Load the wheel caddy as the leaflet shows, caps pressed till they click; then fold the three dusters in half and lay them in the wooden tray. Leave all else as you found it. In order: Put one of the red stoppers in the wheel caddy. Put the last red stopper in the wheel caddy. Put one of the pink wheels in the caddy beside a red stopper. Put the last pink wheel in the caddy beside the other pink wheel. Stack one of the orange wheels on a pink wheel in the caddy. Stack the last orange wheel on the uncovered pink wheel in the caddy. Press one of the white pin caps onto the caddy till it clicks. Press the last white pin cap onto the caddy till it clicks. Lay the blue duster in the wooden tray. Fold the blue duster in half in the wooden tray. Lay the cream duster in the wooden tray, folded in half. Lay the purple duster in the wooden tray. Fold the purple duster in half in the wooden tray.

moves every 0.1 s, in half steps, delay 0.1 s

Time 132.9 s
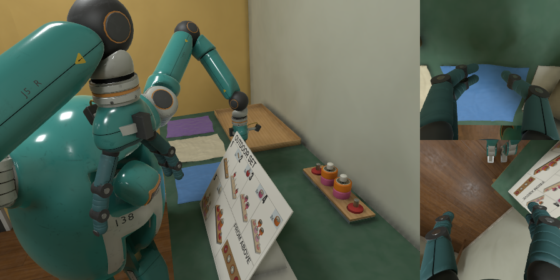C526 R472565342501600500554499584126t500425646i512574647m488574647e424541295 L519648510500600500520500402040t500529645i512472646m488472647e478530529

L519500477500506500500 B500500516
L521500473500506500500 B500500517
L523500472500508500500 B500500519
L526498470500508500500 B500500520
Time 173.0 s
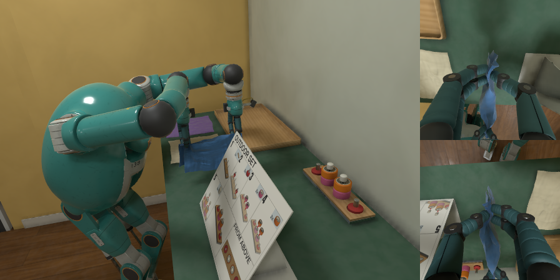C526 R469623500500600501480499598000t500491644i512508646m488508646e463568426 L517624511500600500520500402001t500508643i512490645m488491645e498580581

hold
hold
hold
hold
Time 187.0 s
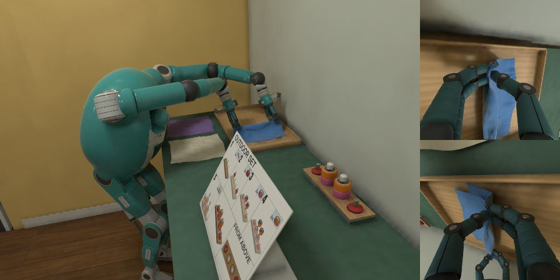C526 R523655603531590470487535593000t500491644i512508646m488508646e470589556 L572656612532590470514465408001t500508643i512490645m488491645e495597675

R496518520503498496500 L496518520502500498500
R496516518 L496516518504498499500
R497516514502500498500 L497514514
R498512510 L498510508502500498500
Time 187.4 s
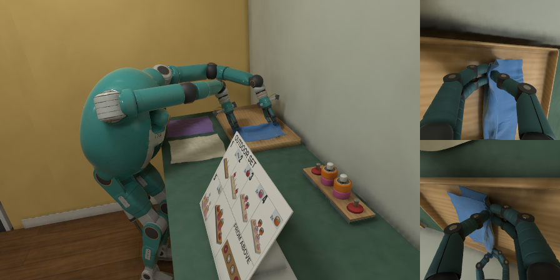C526 R523658607533590472486534593000t500491644i512508646m488508646e468592559 L571660616533590473514467407001t500508643i512490645m488491645e494598677

R499508506502498498500 L501508506
L501504504
R500500500
hold
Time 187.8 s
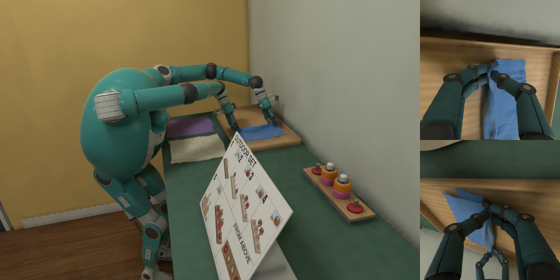C526 R522660608534590474486533593000t500491644i512508646m488508646e468593559 L571661617534590473514467407001t500508643i512490645m488491645e493598678

hold
Rm500492497
R500500500502500500500i500494497 L500500500502500498500i500507498
Rt500506498i500496498m500495498 Lt500495498i500505499m500504499
R500498500502500500500t500498500i500503500m500502500 L500498500502500500500t500504501i500498501m500497501
R500498502504500501500t500492501i500508501m500508501 L500498500502498500500t500509502i500494501m500493502
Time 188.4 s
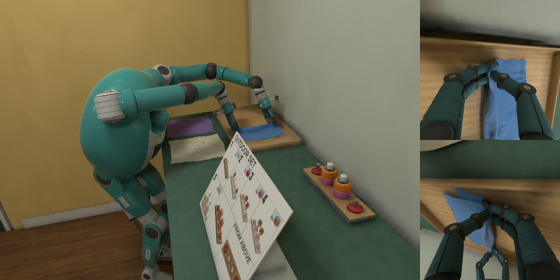C526 R522660608534590474486532594000t500491644i512508646m488508646e468593558 L571661617534590475514468406001t500508643i512490646m488491645e493598678

R500496502i500507501m500507501 L500498500504498501500t500509502
R500496500502500500500t500489502i500510501m500511501 L498496500t500511502i500491501m500491501
R500496500502500500500t500495501i500505500m500505500e503490495 L500496500502500500500t500505500i500496500m500496500
R500498500504500501500t500492500i500508500m500508500e506490493 L500496502504500501500t500507500i500492500m500493500
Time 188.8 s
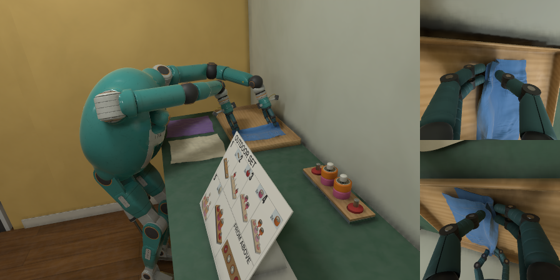C526 R522659609534591476486530594018t500482645i512517647m488517647e469592557 L571660618534591477515470406019t500519646i512483647m488483647e494597677

R500496500504500501500t500497500i500504500m500503500 Lt500503500i500497500m500497500
R500496500504500501500t500492500i500508500m500508500 L500496500504500501500t500507500i500492500m500492500
R500494502504498503500t500496500i500504500m500504500 L500494502504500501500t500503500i500496500m500496500
R499488504505498503500t500492500i500508500m500508500 L499486504504500503500t500507500i500492500m500492500
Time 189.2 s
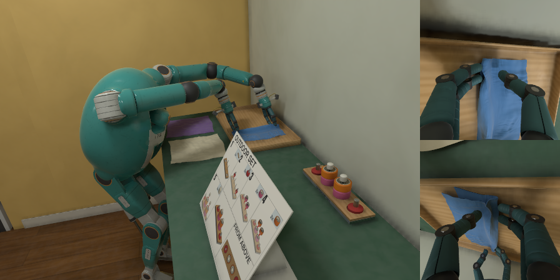C526 R522658609533592479485527595030t500475646i512523646m488523647e470590555 L571660618533592479515473405031t500525646i512477647m488477647e494597677

R497480504505500503500t500497500i500503500m500504500 L497480505505500503500t500503500i500497500m500497500
R495466505507500506500t500493500i500507500m500507500 L495464505507498506500t500507500i500493500m500493500
R493452507509500506500t500497500i500504500m500504500 L493454507509498506500t500503500i500497500m500497500
R491450504509500508500t500494500i500506500m500506500 L491450502509500508500t500506500i500494500m500494500
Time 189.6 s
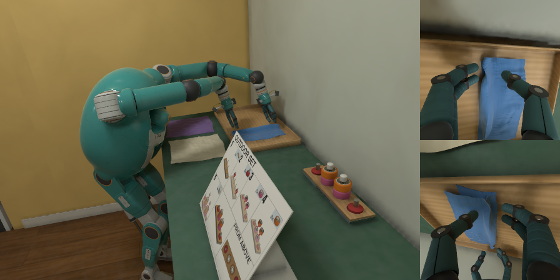C526 R521654610531594483484523596041t500470646i512528647m488528647e472588553 L570655619531593483516477404040t500529646i512472647m488472647e495594676

R490454498508500510500t500497500m500503500 L488454498510500510500t500503500i500497500m500497500
R489458496508498510500t500496500i500504500m500504500 L487458495510500510500t500505500i500495500m500495500
R486458491508498510500t500496500i500504500m500504500 L483460492508500510500
R480460488508500510500 L480460490508500512500t500504500i500496500m500496500
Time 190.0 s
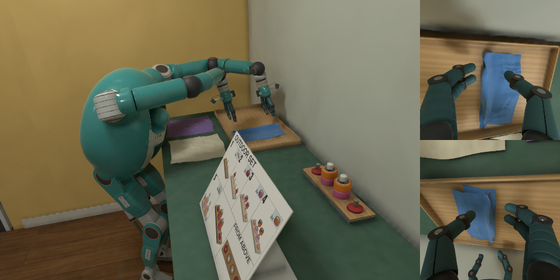C526 R519643610524596490482515597052t500465646i512534647m488534647e474583548 L567644619524597490518485403052t500535646i512466647m488467647e497589674

R478460487508500512500t500497500i500503500m500503500e511474467 L478460487508500512500t500503500i500497500m500497500
R478466485506500509500 L478466485508500510500
R480472486507500507500t500498500i500502500m500502500 L480474486507500507500t500502500i500498500m500498500
R484482489505500507500t500499500 L484482489505500505500
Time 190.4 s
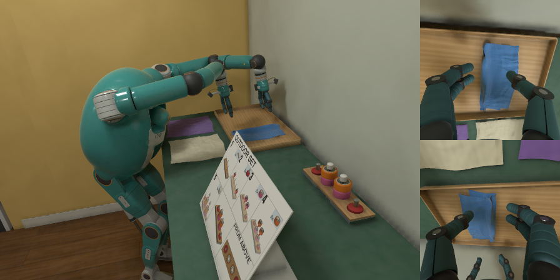C526 R514635607518598495481508598058t500462645i512537646m488537647e477578541 L562636616517598495519492402058t500538645i512463647m488463647e499586670

R491488492503500505500 L489486492503500505500
R495494497
R498498498
hold
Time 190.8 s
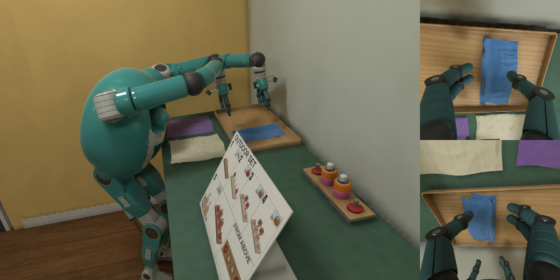C526 R512633606515599498481505598059t500461645i512538646m488538647e478577537 L560634615514599497519495402060t500539645i512462647m488463647e500584668

hold
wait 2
R507506497498500502500 L503506496498500500500
R514514493496500501500 L508512491
R523524488494500501500 L513522488496500499500
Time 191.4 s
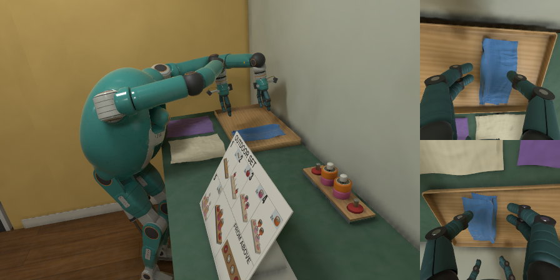C526 R513633605514599496481506598059t500461645i512538646m488538647e478577537 L561635614514599497519494402060t500539645i512462647m488463647e500584668

R532528484494500499500 L518528483492500500500
R535532481494502499500 L520530484492500500500
R535532481492502500500 L520530482492500500500
R535532481492500500500 L520532484492500500500
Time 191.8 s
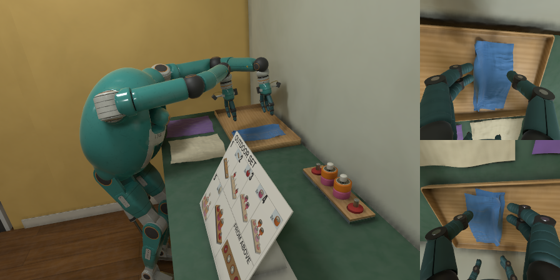C526 R519640601514599492481511598059t500461645i512538646m488538647e477580539 L564640611514599492519489402060t500539645i512462647m488462647e501588666

R534532483492500500500 L520532484492500500500
R534532483492500500500 L520530482492500498500
R532530482492500498500 L518528481492502498500
R530528484494500499500 L515526485492502498500
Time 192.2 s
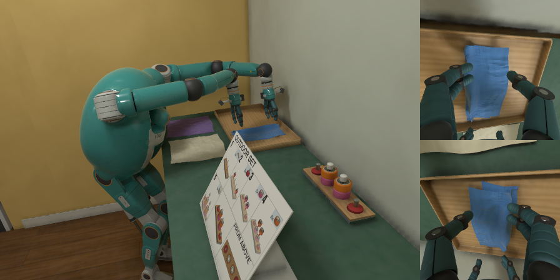C526 R527646597514598486481517597059t500461645i512538646m488538647e476585544 L569647607514598486519483403060t500539645i512462647m488463647e503592662

R525524487494500499500 L515522489494500501500
R518516491 L510516492
R511510494496500499500 L507512493498500500500
hold
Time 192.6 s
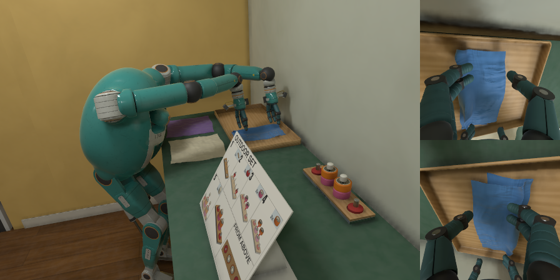C526 R532651595514597482481520596059t500461645i512538646m488538647e474588549 L571652605514597482519480404060t500539645i512462647m488463647e504595660

R502502498
hold
R500500500
hold
R500502500502500498500 L500502500
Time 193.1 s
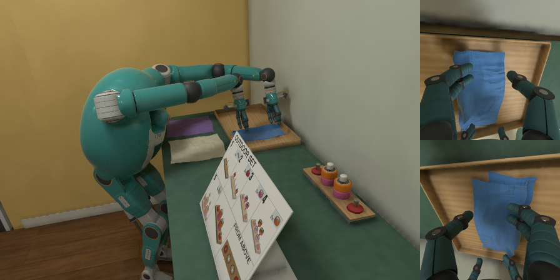C526 R532651594514597481481521596059t500461645i512538646m488538647e473589551 L572652604514597482518479404060t500539645i512462647m488462647e504596659

R500506498 L500506498
R501510494503500496500 L501510496
R499514494505500495500 L501512496
R499514496505500495500 L501512496
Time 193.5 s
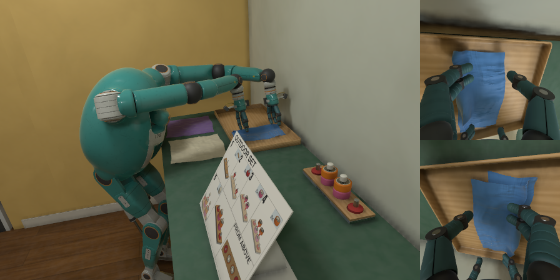C526 R532652594515597482482520596059t500461645i512538646m488538647e474589548 L572653604514597482518479404060t500539645i512462647m488463647e504596659

R500514498505500495500 L500514498
R500514498505498495500 L500512500
R498516500505498497500 L500512498
R498516500503500496500e504500489 L500512498
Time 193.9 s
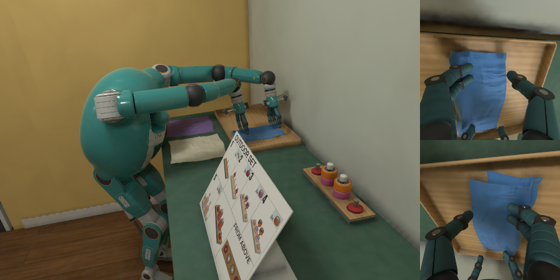C526 R532655593520597486482517597059t500461645i512538646m488538647e477590541 L572656604514597482519479404060t500539645i512462647m488462647e504597658

R498514502 L500514500
R499510504 L500514502
R498506508 L499512504
R496502509 L497508505
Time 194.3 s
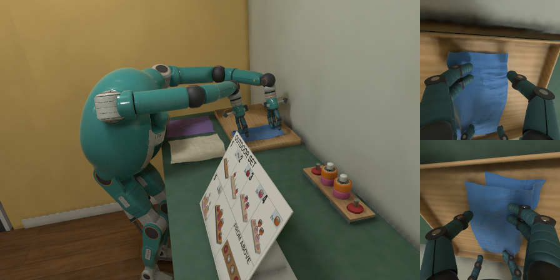C526 R532658593521597488482516597059t500461645i512538646m488538647e477591540 L572659603514597482518479404060t500539645i512462647m488462647e504599658

R496500511 L496502507
R495500513 L496500509
R493500513 L496500509
R494500509 L496500507
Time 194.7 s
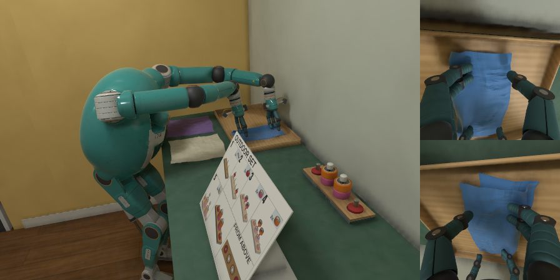C526 R531659596521597488482516597059t500461645i512538646m488538647e476591542 L571660605514597482518480404060t500539645i512462647m488462647e503599660

R497500505 L497500505
R499500504
hold
hold
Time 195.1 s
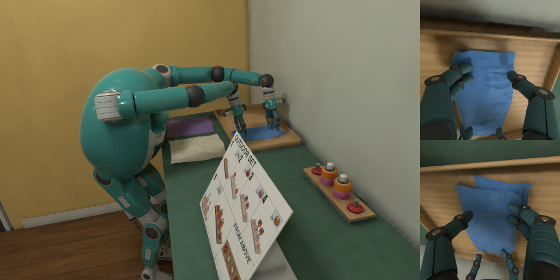C526 R530659597521597488482516597059t500461645i512538646m488538647e476592544 L570660606514597482518479404060t500539645i512462647m488462647e503599661

hold
R500502500
R500504500 L500502500
L500504500
R500504500 L500506500
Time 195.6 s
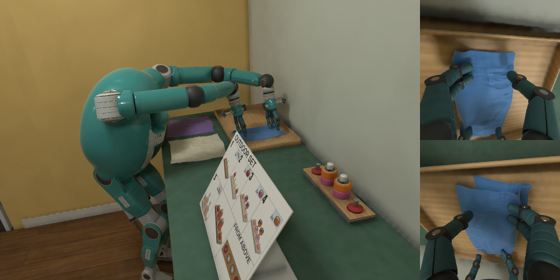C526 R530659597521597488482516597059t500461645i512538646m488538647e476592544 L570660606514597482518479404060t500539645i512462647m488462647e503599661

R498502502
R497500505 L499502504
R496500507 L499500506
R496500509 L496500507
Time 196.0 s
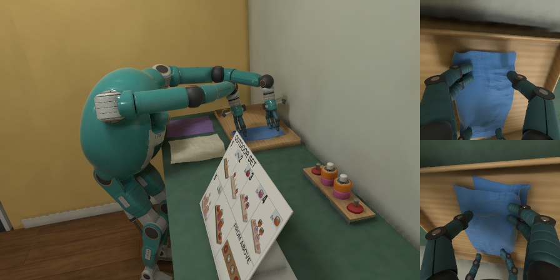C526 R530660598521597488482516597059t500461645i512538646m488538647e476592544 L570661607514597482518480404060t500539645i512462647m488463647e503599661

R496500509 L497500505
R496500509 L497500505
R496500507 L497500505
R497500505
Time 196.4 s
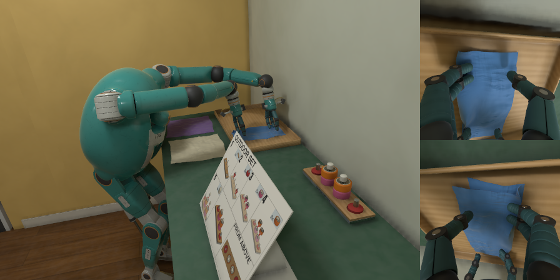C526 R529660600521597488482516597059t500461645i512538646m488538647e475592546 L570661608514597482518479404060t500539645i512462647m488463647e502599662

hold
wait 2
R500500502 L500500502
R499500504 L499500504
R496500507502500498500 L497500505
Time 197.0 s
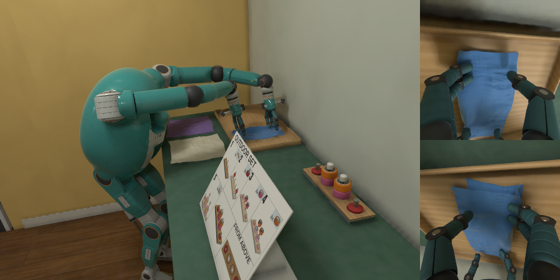C526 R529660600521597488482516597059t500461645i512538646m488538647e475592547 L569661608514597482518479404060t500539645i512462647m488463647e502599663

R494502511 L496500507
R494502511 L496500507
R495500513 L496500507
R495500513i500502501 L496502507
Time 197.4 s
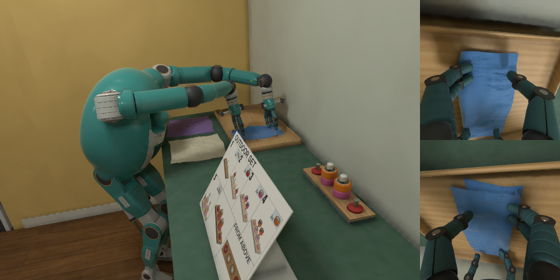C526 R528660602522597489482515597059t500461645i512537646m488538647e474592547 L569661610514597482518480404060t500539645i512462647m488463647e501599664

R494502511502498500500 L496502507
R494502509 L496500507
R494502511500500498500i500503500 L496500507m500499500
R494500511500500498500i500504500 L496502507
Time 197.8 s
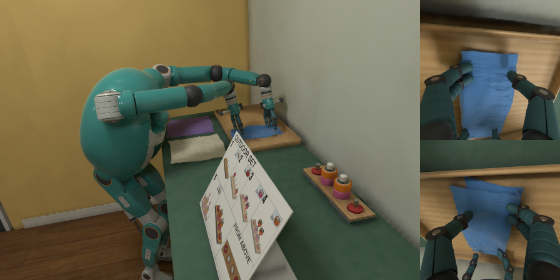C526 R527660605522597490482515597059t500461645i512536647m488538647e474593549 L568661611514597482518480404060t500539645i512462647m488463647e501599666

R496500509i500505500 L498502508
R499502506i500505500 L499500504
R499502506i500505500 L500500502
hold
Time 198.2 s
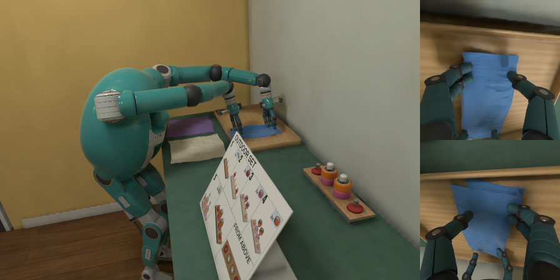C526 R526660607523597490482514597059t500461645i512537646m488538647e473593550 L568661613514597482518479404060t500539645i512462647m488462647e500599667

hold
R500500500i500505501
Ri500505501
Ri500505501 L500498500
R500496500 L500494500
R500490500i500505500 L500490500
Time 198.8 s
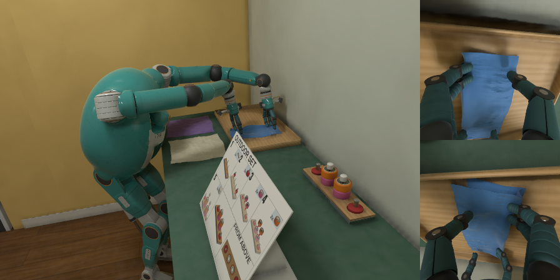C526 R526660607523597490482514597059t500461645i512538647m488538647e473593550 L568661613514597482518480404060t500539645i512462647m488462647e500599667

R500482500i500504500 L500482500
R500476500502500500500i500499500 L500476500502500500500
R498472500504500501500i500496500 L500472502506500501500
R496472499506500501500 L502474502510500502500
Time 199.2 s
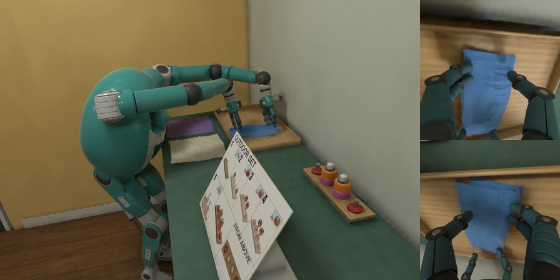C526 R526656607523597490482514597062t500461645i512542647m488538647e473591550 L568657613514597482518480404060t500539645i512462647m488462647e500597667

R496474501508500502500 L505474503512498502500
R493476503508498502500 L505474503512498502500
R491478502506498501500e508482481 L505478505510500502500
R491482502504500501500e505482485 L505482505508500502500e507482487
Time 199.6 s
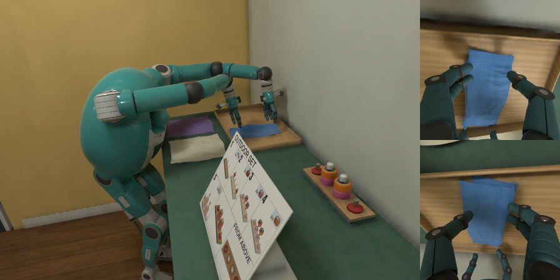C526 R525651607522597495481509598060t500461645i512539647m488538647e476588545 L568651613512599490520488403060t500539645i512462647m488462647e502594664

R496486501504500501500 L504488503506500501500
R496490501 L504490503504500501500
hold
L502498500
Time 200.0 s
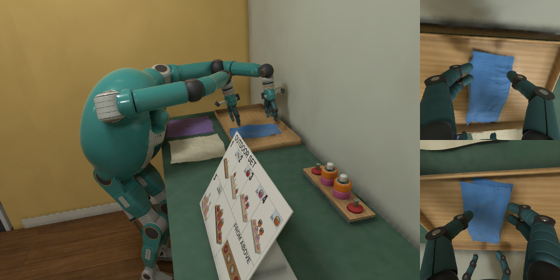C526 R523647608521598498481506598060t500461645i512538647m488538647e477585543 L569649614511599494520492402060t500539645i512462647m488462647e503591662

hold
hold
R498504508502500500500t500501500m500499500 L496502507502500500500t500499500i500501500m500501500
R497506516502502502500t500504499i500497499m500497499 L495506515504502501500t500496500i500503500m500503500
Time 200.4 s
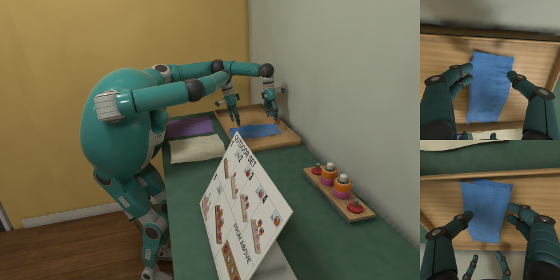C526 R523647608521598498481506598060t500461645i512538647m488538647e477585543 L569648614511599495520493402060t500539645i512462647m488462647e503591662

R497510524504504503500t500503500m500497500 L495512525504502503500t500497500
R496514530503504505500t500503500 L494516531504504503500t500497500
R496520530503502505500t500507500i500494500m500494500 L494520531505504503500t500492499i500506499m500506499
R496522528503502505500t500505500i500495500m500495500 L495522525505504503500t500495500i500505500m500505500
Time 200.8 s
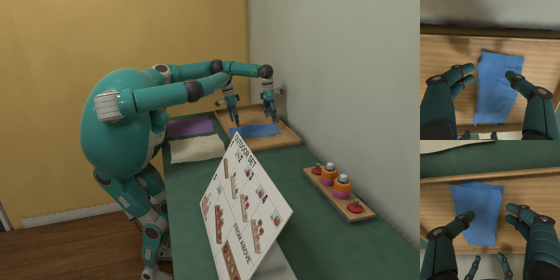C526 R522650613518598500483503598054t500465645i512536646m488535647e474587548 L568651620510600497517496402054t500536646i512465647m488464647e502591664

R498522520505504503500t500505500m500495500 L496524520505502503500t500495500i500505500m500505500
R497524514504504503500t500503500i500496500m500495500 L497524514504504503500t500497500i500505500m500505500
R499526506502502502500t500501500i500499500m500499500 L498526508504502503500i500502500m500502500
R499528504t500505499i500496499m500497499 L499528504t500493499i500505499m500505499
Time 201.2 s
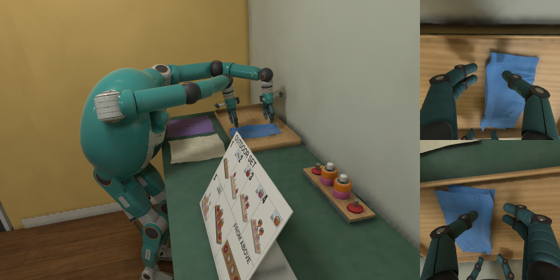C526 R521655617516599502485500599042t500470645i512531646m488529646e471591553 L567656624507600501515499401042t500530645i512471647m488470647e501593665

R500526502t500501500i500500501m500499500 L500528502t500499500i500501500m500501500
R500524502t500505499i500497499m500496499 L500524500t500494499i500505499m500505499
R500518500t500499501i500498501m500499501 L500518500t500502501i500500501m500500501
R500512500t500503500i500497500m500498500 L500514500
